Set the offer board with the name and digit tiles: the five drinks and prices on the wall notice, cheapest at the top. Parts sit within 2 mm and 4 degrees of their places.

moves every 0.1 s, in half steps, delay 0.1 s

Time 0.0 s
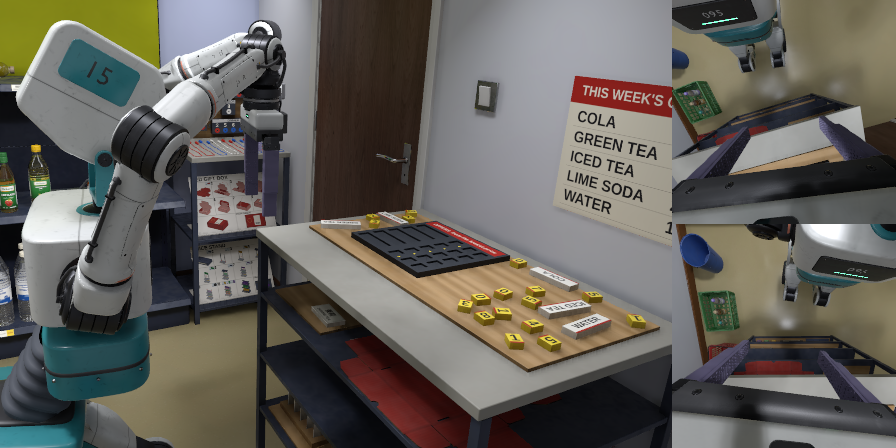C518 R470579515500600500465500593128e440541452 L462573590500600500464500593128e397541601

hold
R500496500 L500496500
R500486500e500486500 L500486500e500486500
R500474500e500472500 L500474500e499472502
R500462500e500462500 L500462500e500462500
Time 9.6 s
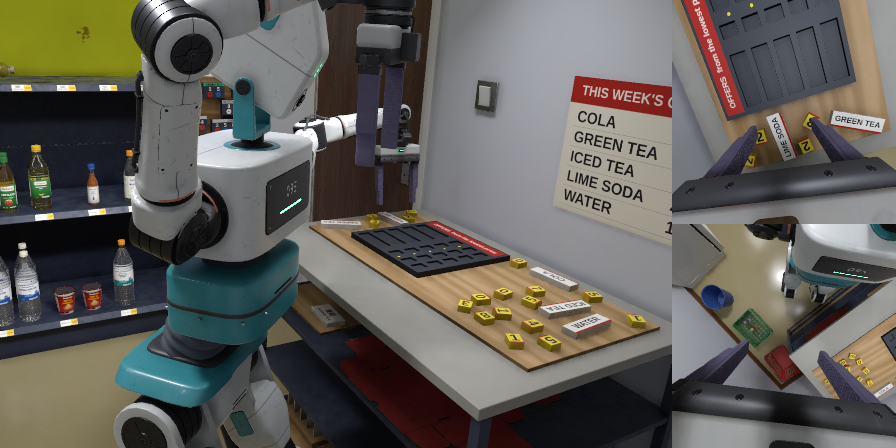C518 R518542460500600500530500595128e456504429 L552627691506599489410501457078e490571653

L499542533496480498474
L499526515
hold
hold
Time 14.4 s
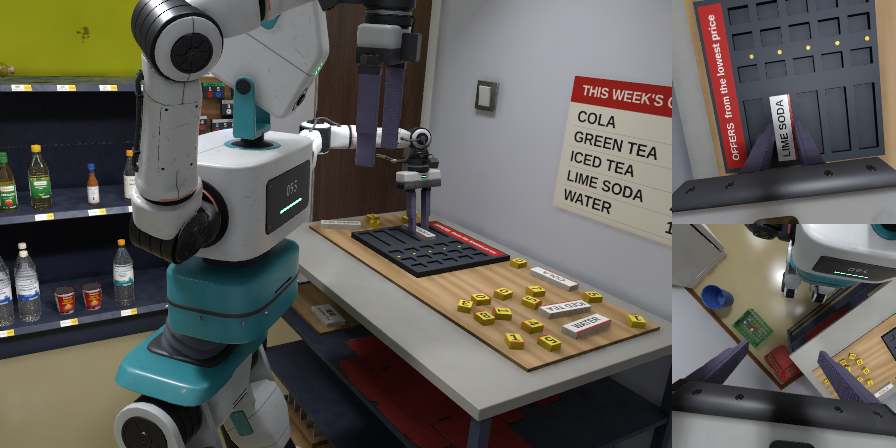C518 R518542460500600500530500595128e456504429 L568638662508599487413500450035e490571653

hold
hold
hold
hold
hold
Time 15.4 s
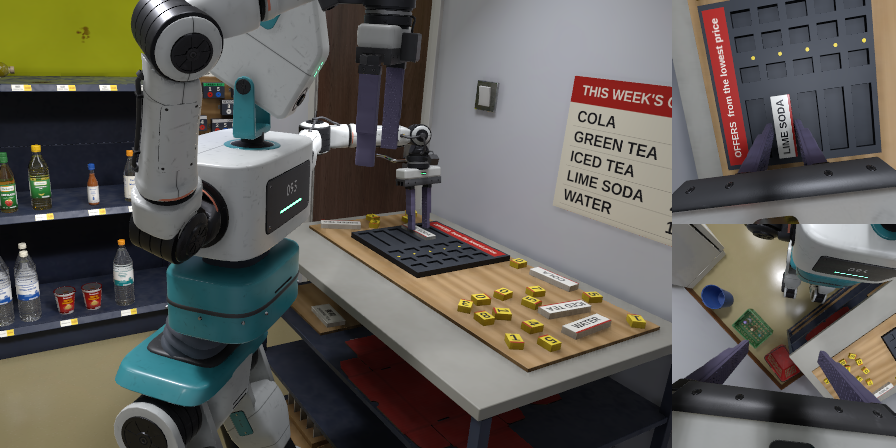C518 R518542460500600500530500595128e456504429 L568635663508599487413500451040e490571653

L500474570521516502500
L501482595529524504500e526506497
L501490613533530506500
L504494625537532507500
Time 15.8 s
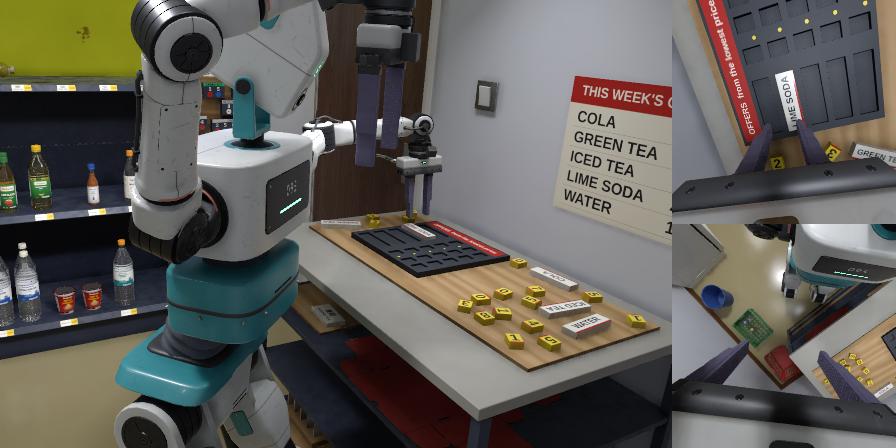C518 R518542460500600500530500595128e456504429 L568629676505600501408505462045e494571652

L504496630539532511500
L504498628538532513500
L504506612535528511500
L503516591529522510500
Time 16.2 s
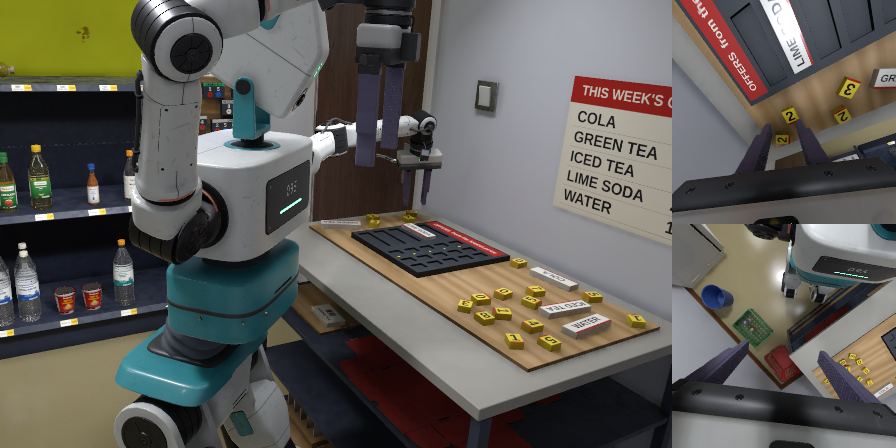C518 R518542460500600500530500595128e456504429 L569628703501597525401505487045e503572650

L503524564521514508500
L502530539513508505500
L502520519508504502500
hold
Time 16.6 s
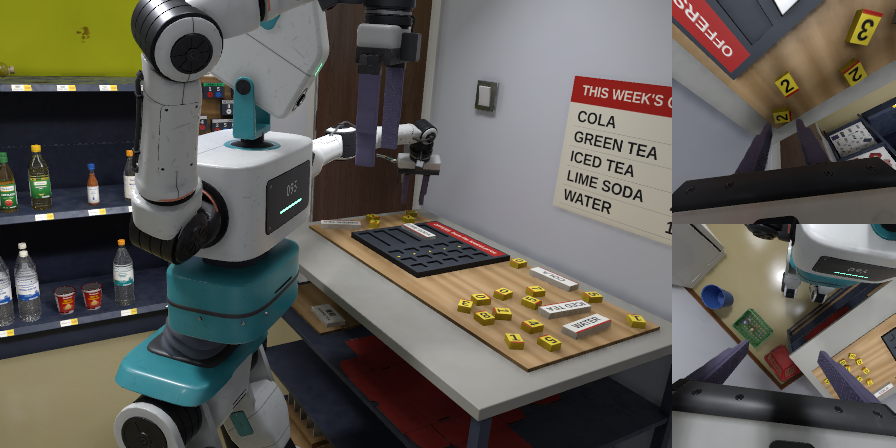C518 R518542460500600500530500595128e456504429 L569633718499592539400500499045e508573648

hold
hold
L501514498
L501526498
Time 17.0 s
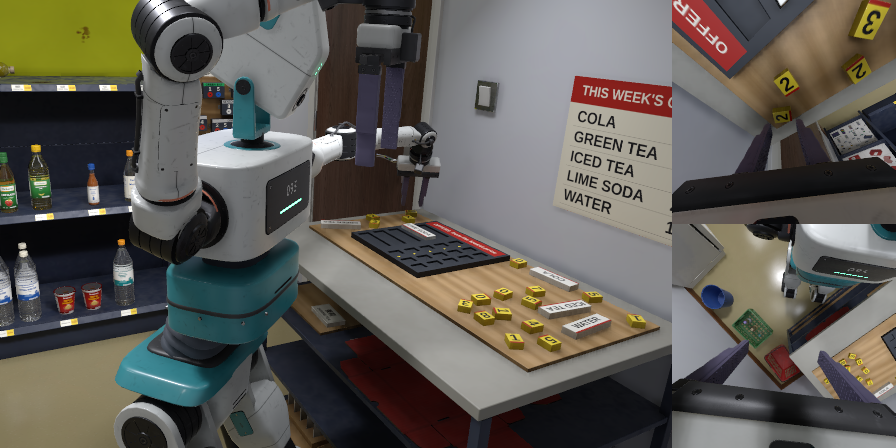C518 R518542460500600500530500595128e456504429 L569634719499591541400500499045e508573648

L500528500
L500522500500498500460
L501514498500498500460
L501506498500500500460
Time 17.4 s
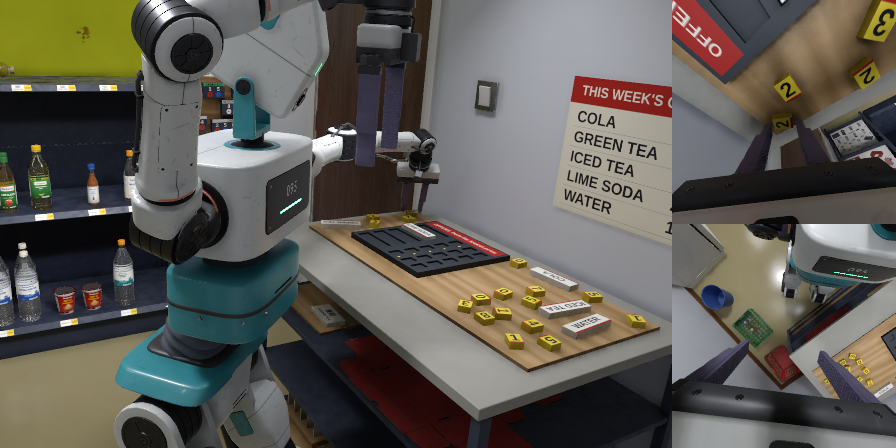C518 R518542460500600500530500595128e456504429 L569639719499591541400500499045e508574648

L500502500498502499460
L500502500498500499490
L500502500500500500490
L500502500500500500490
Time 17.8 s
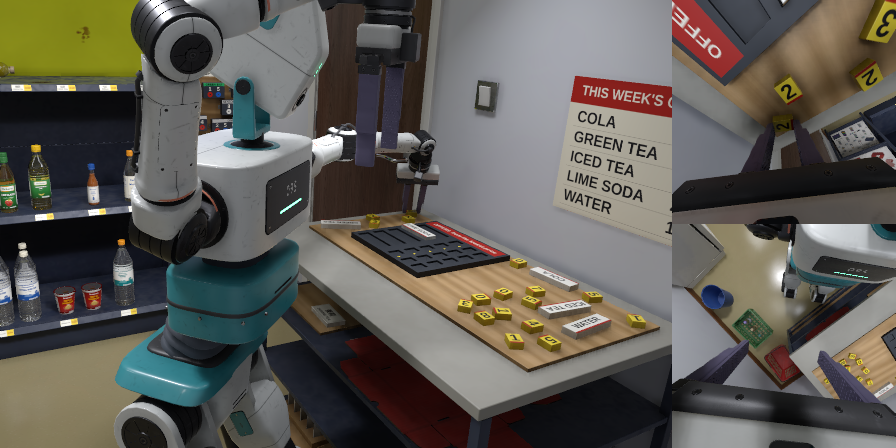C518 R518542460500600500530500595128e456504429 L569640718499591541400500499035e508574648

hold
hold
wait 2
L500482500
L501462498
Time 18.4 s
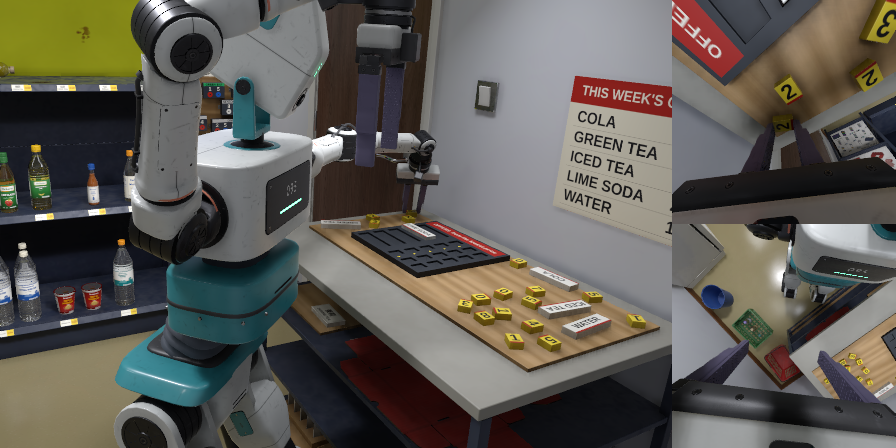C518 R518542460500600500530500595128e456504429 L569639718499591541400500499035e508574648

L502454483500496500500
L506458462500492500500
L509466437500488500500
L512476414500484500500
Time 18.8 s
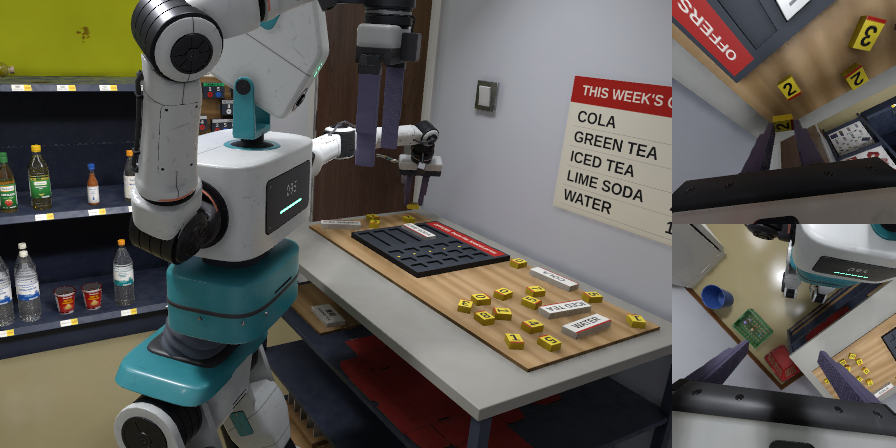C518 R518542460500600500530500595128e456504429 L570630713498591540400500495035e505572649

L515488395497480501500
L516498385497478501500
L519502379497478501500
L517502378497478501500
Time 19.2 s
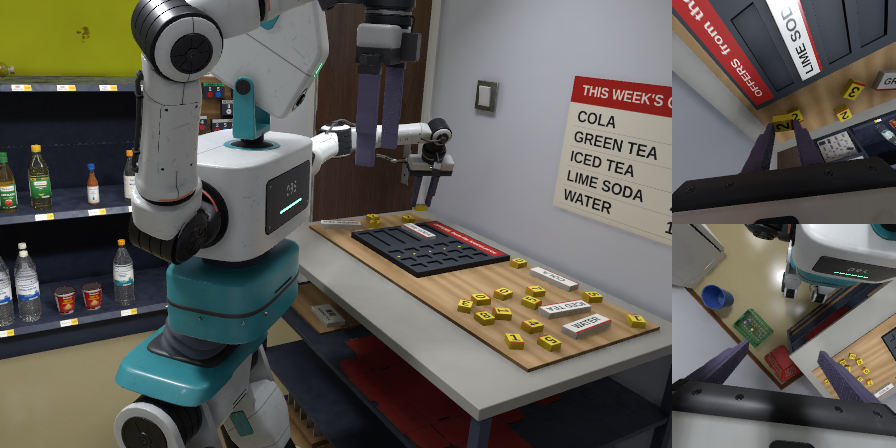C518 R518542460500600500530500595128e456504429 L574628690493591540402500481035e505572649

L517502378497478501500
L518502377497476501500
L520504378499476502500
Re502500501 L518504381500478500500e551506474
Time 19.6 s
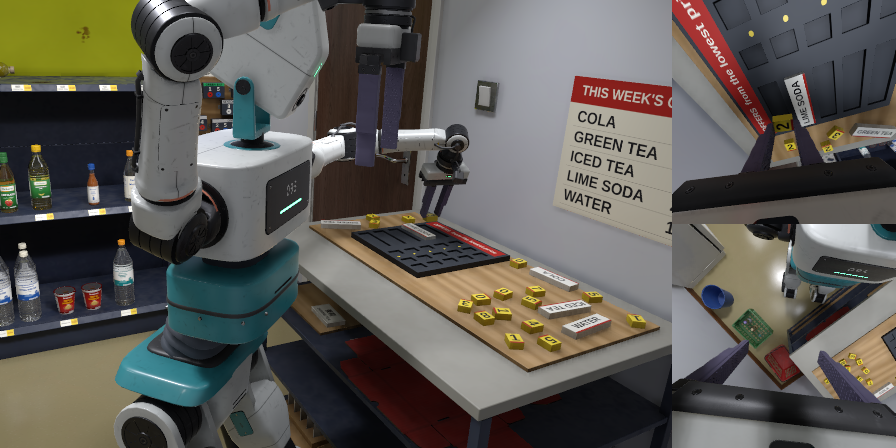C518 R518542460500600500530500595128e456504429 L577628664486592537407500464035e514575646

L514508397500482500500
L512510419500484500500
L508520445499488502500
L505522469
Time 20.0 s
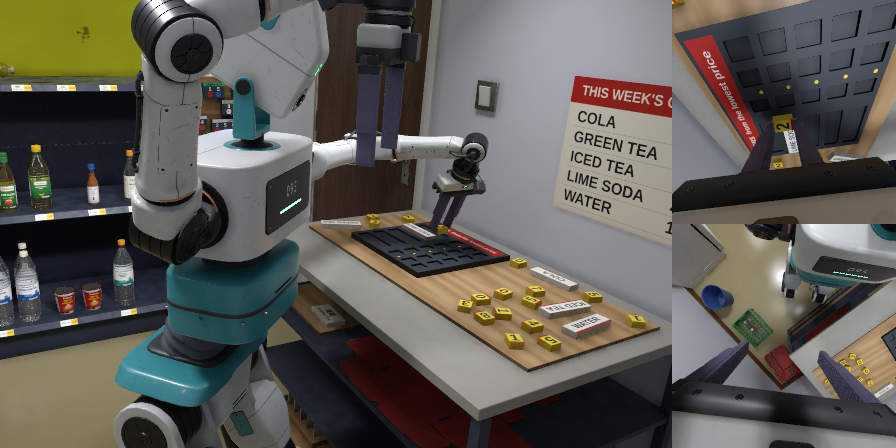C518 R518542460500600500530500595128e456504429 L580629643481591536412500452035e522576641

L501516485
hold
hold
hold
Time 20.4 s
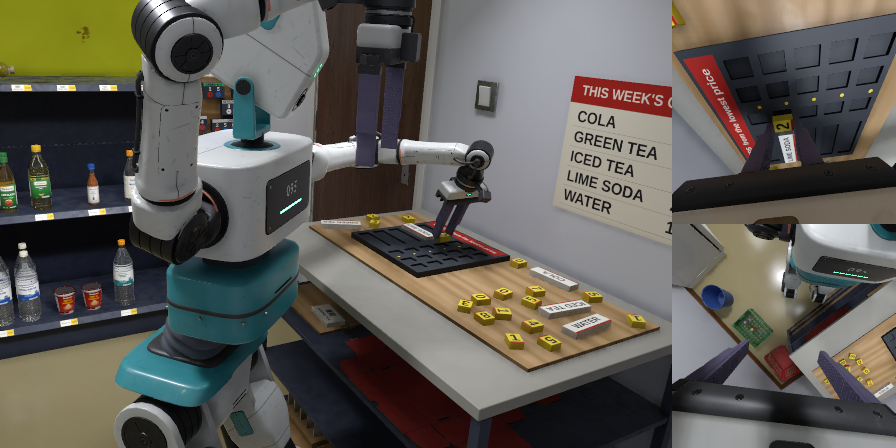C518 R518542460500600500530500595128e456504429 L580632640480591536413500451035e523576640

hold
L500508500500498500500
L500514500
L500516500
L500516500
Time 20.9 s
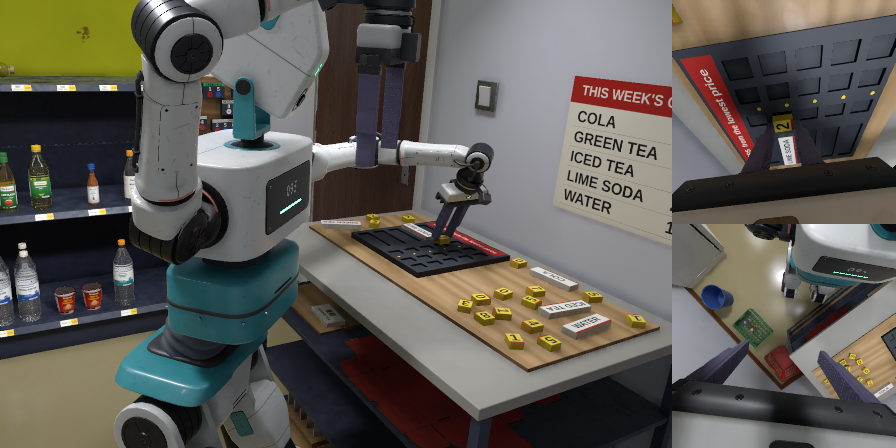C518 R518542460500600500530500595128e456504429 L580634640479591535413500450035e523577640

L500514500
L500512500
L500508500
hold
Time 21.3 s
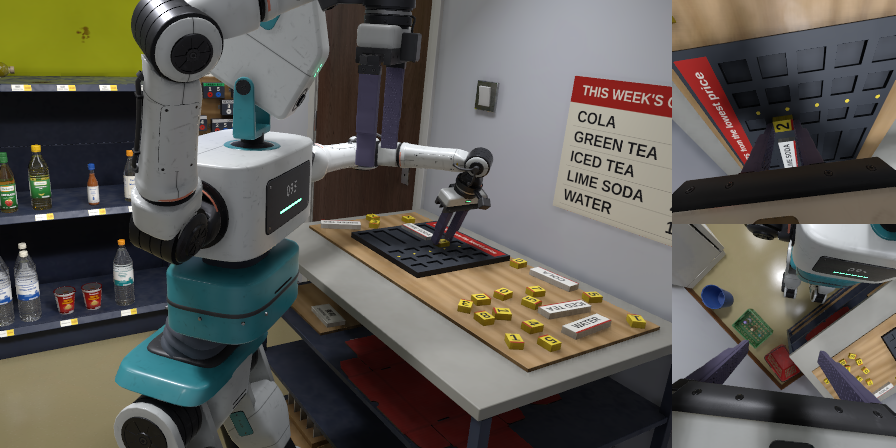C518 R518542460500600500530500595128e456504429 L580637640479591535413500450035e523577640

hold
L500500500500500500510
L500500500500500500505
hold
hold
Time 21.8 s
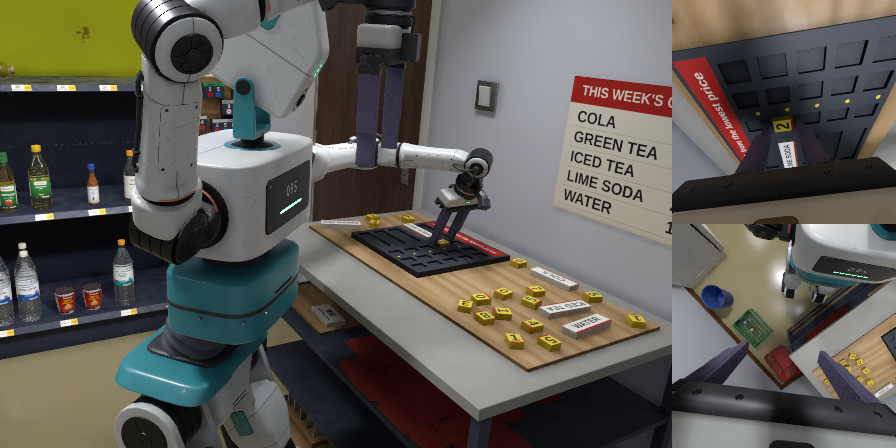C518 R518542460500600500530500595128e456504429 L580637640479591536413500450045e523577640

hold
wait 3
L500486500
L501470498
L504464484499496497500
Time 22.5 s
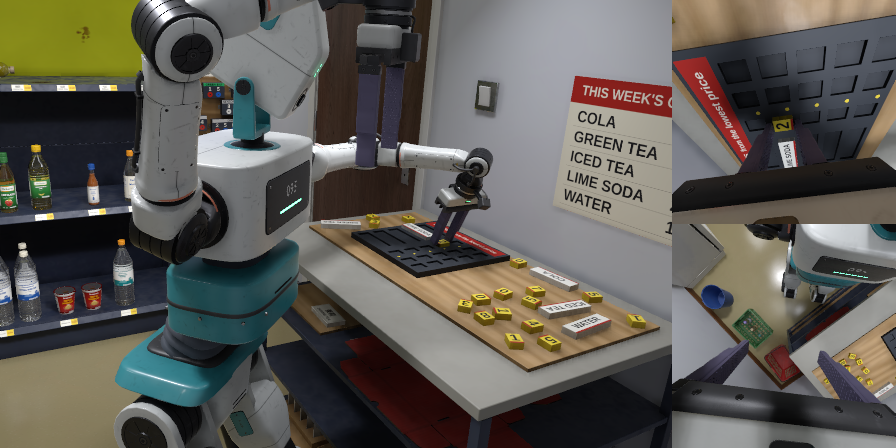C518 R518542460500600500530500595128e456504429 L580635640480591535413500450040e523577640

L506468462498490495500
L510474436498484490500e520490488
L514482415496478487500e526486484
L518490399494474486500e532492476
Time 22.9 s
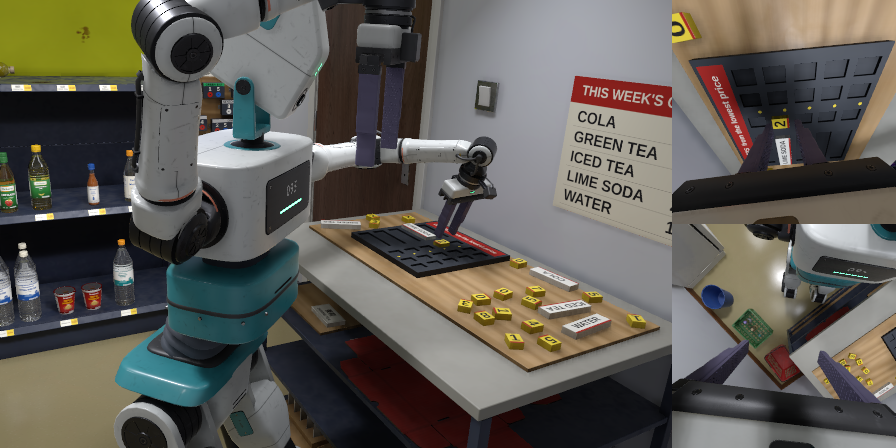C518 R518542460500600500530500595128e456504429 L582629632481592533417503445040e525576639

L519496388492472485500
L520500385491470487500
L520502385491468487500e539494464
L520502385491468487500e539488464
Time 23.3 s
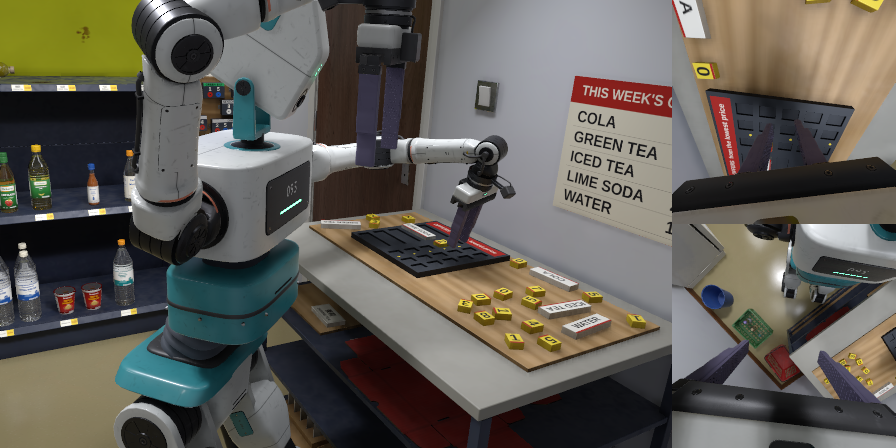C518 R518542460500600500531500595128e456504430 L586628609486596525431508428040e533575632

Re500502500 L520502385491470487500e536484460
L520502385491468487500e536490456
L522500386488468487500e535496453
L520502385488468489500e535500448
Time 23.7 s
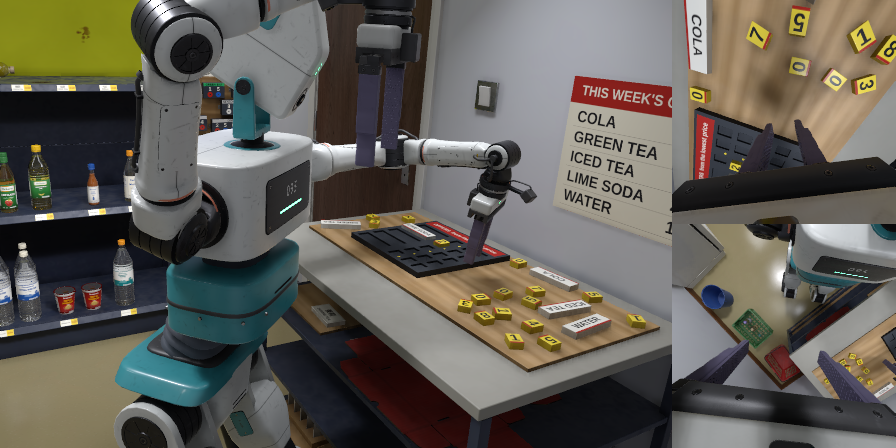C518 R518542460500600500531500595128e456504429 L591628581491598516453510412040e544572620

L520502385489468490500
L520504385489468490500
L520506389488470489500
L518512404488474492500
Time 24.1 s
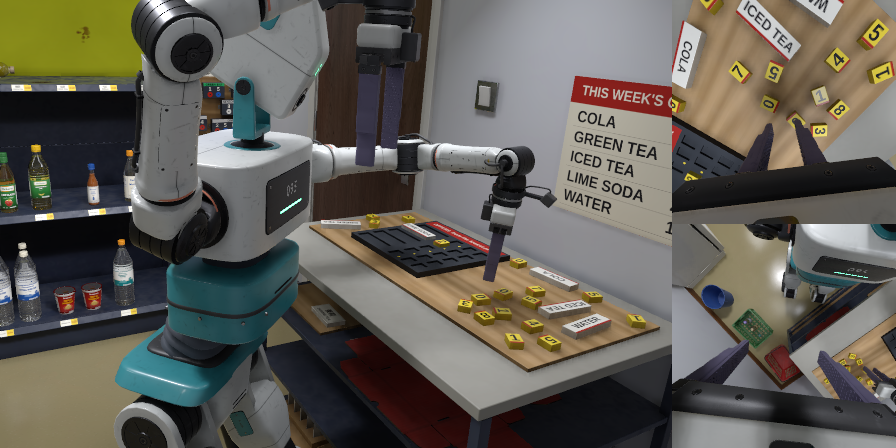C518 R518542460500600500530500595128e456504429 L595629556496600506476505403040e551573607

L515518422492478494500
L511526447494486495500
L506530470495492497500
L502522487
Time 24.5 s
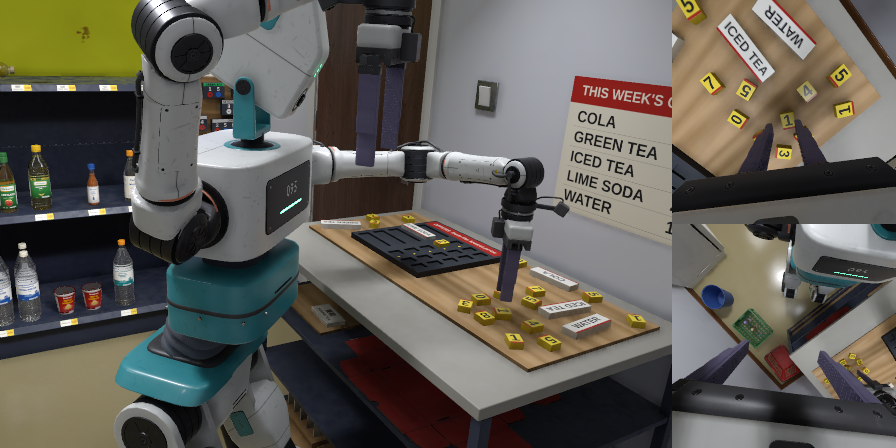C518 R518542460500600500530500595128e456504429 L598633541500600501490501400040e554575600

hold
hold
hold
L496512503500494500500
